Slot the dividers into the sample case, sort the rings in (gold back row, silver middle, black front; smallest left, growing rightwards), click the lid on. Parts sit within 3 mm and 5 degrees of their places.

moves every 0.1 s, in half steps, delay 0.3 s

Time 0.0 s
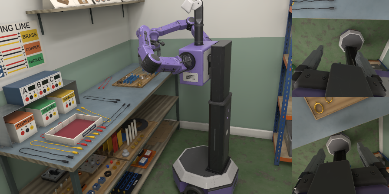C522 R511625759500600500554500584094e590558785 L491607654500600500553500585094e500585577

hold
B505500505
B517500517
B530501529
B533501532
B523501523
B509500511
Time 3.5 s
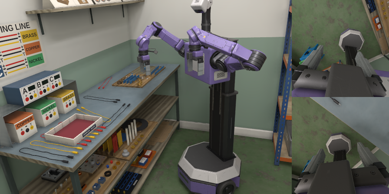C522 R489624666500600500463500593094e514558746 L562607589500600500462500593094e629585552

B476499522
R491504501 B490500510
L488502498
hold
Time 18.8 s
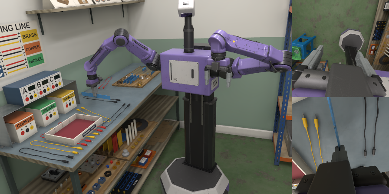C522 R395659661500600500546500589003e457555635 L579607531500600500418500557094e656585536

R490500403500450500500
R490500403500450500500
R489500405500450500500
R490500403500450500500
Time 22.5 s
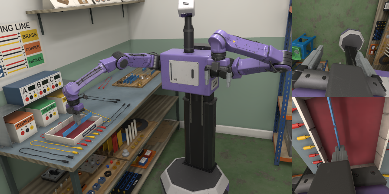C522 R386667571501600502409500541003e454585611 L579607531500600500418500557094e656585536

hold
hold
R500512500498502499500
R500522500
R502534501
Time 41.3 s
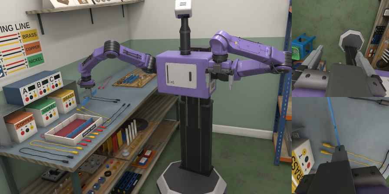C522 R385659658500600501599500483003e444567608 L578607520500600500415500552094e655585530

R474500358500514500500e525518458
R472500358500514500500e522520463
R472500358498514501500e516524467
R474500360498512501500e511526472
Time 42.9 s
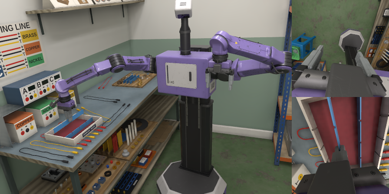C522 R371665578500600500591500459003e450585591 L578607520500600500415500552094e655585530

R499502502498500501500
R499504502495500503500
R500508500
R500510500
R501510502
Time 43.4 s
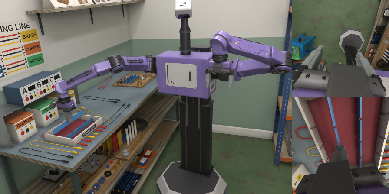C522 R371665577500600500591500459003e450585591 L578607520500600500415500552094e655585530

R501510504
R501510502502502499500
R501510502
R500506500502500499500
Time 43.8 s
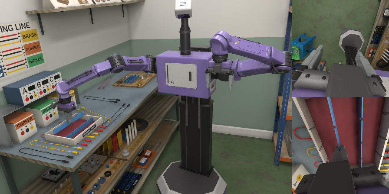C522 R371667578499600498591500460003e450585590 L578607520500600500415500552094e655585530

hold
hold
hold
R500510500
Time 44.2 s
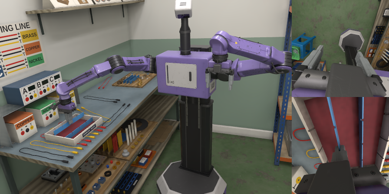C522 R371668578499600499591500459003e450586590 L578607520500600500415500552094e655585530

R501522498502500499500
R501532498
R501536498
R500532500
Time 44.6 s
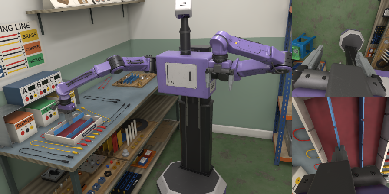C522 R371669578499600499591500459003e449586591 L578607520500600500415500552094e655585530

R500524500
R500516500
hold
hold
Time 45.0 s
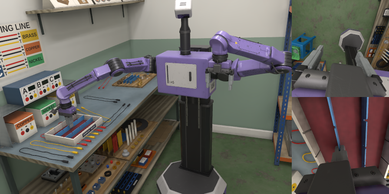C522 R371675578500600500591500459003e448590591 L578607520500600500415500552094e655585530

R500502500
hold
hold
R500502500500500500518
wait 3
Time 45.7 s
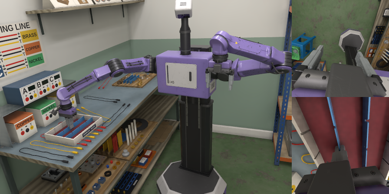C522 R371676578500600500591500459003e448591591 L578607520500600500415500552094e655585530

R500494500e506502495
R500484500
R500472500
R500460500
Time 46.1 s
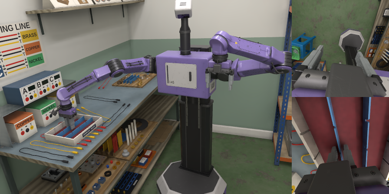C522 R371676578500600500591500459021e448591591 L578607520500600500415500552094e655585530

R506448506
R516436515
R533434535
R554444556e553432483
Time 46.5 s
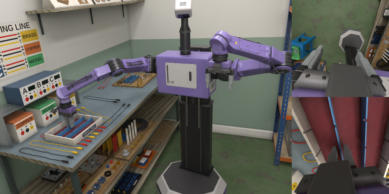C522 R371674578500600500591500459021e449589590 L578607520500600500415500552094e655585530

R568460571e562434481
R575474577e562442483
R572484574e552452489
R565492568e542464492
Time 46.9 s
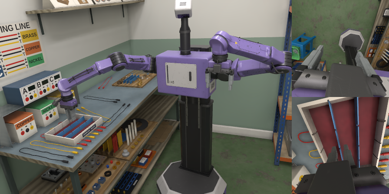C522 R375663582500600500591500459021e454580589 L578607520500600500415500552094e655584530

R555498559e535472494
R546500547e526480496
R533500535
R521500521
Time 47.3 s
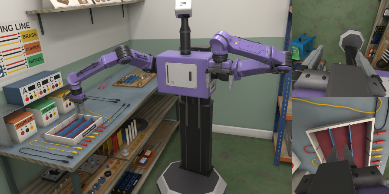C522 R385659593499600500591500459021e463571587 L578607520500600500415500552094e655584530

hold
hold
hold
B500500499
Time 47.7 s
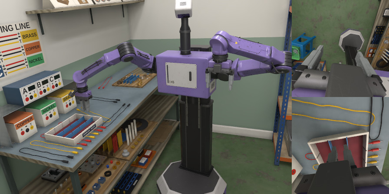C522 R393659601500600500591500459021e467568586 L578607520500600500415500552094e655584530

B502500493
B505500480
R498502501 B508500465
L494500498 B511499451
R497504503 B514499441
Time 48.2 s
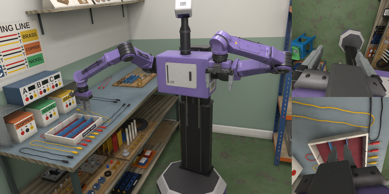C522 R393659602500600500591500459021e467568586 L577607520500600500415500553094e654584530

R499502504 B517499434
L498500501 B518499429
R499500502 L498500499 B518499425
B517499426
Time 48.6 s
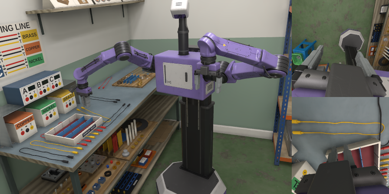C522 R388659621500600500585500447021e460568596 L560607515500600500423500564094e638584514

B517499431
B515499438
B513499447
B510499459
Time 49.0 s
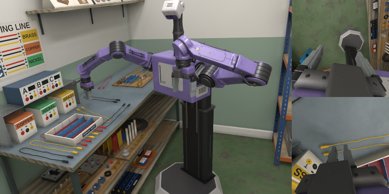C522 R387659652500600500571500430021e451568612 L531607511500600500438500579094e607584494

R502498499 L504500499 B507500473
R501498496 B503500487
L506500500
hold
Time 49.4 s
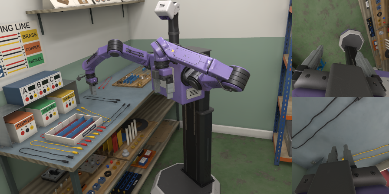C522 R390660675500600500559500419021e447568625 L510607513500600500452500588094e582584483

R501498498
hold
hold
hold
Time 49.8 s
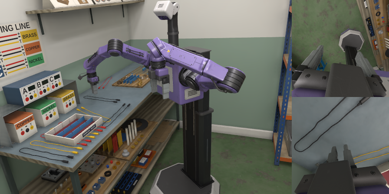C522 R391659678500600500557500418021e447568627 L508607513500600500454500589094e579584482

hold
R513498525500496500503
R528500552500492500500
R545500585500488500500
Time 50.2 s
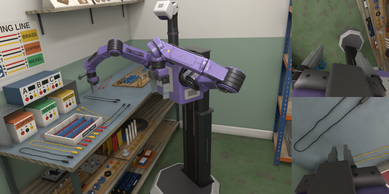C522 R391659678500600500557500418021e447568627 L508607513500600500454500589094e579584482

R557500607500484500500e483488549
R564500620500482500500e480490559
R567500625500482500500e480494567
R568500627500482500500e479494575
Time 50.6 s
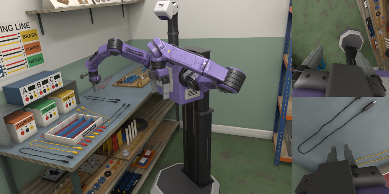C522 R394659684500600500560500420024e446567630 L508607513500600500454500589094e579584482

R569500630500480500500e481496582
R571500630500480500500
R571500630501480498500
R570500628502482499500
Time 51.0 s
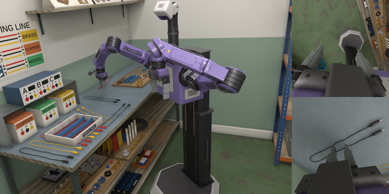C522 R404659704500600500568500426024e443565640 L508607513500600500454500589094e579585482

R568500627502482501500e494510596
R570500628502482501500e497514599
R568500627500480500500e502518603
R569500630500480500500
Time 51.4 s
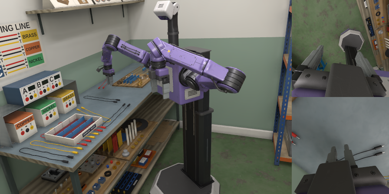C522 R415659725500600499576500435024e440565656 L508607513500600500454500589094e579584482

R570500628500480500500
R570502628502482501500
R568502627502482501500
R565504622502482499500e532538602
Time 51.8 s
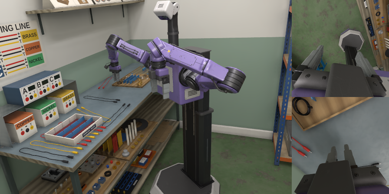C522 R425659744500600499581500442024e440567673 L508607513500600500454500589094e579584482

R561506617502482501500e534544596
R554510604502484501500
R548514590502486501500
R537522570502490501500
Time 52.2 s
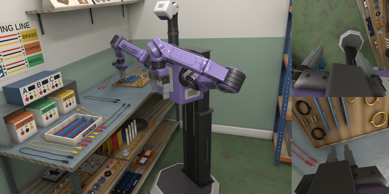C522 R437659767500600499588500452024e445571691 L508607513500600500454500589094e579585482

R527526550
R514520529502496501500
hold
hold
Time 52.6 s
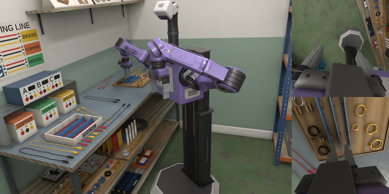C522 R446662783500600499592500460024e451578704 L508607513500600500454500589094e579584482

hold
hold
hold
R507510519
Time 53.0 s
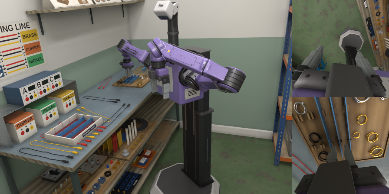C522 R447664787500600500592500462024e453581708 L508607513500600500454500589094e579584482

R514518536
R522526551
R523532555
R520536546
R513540531
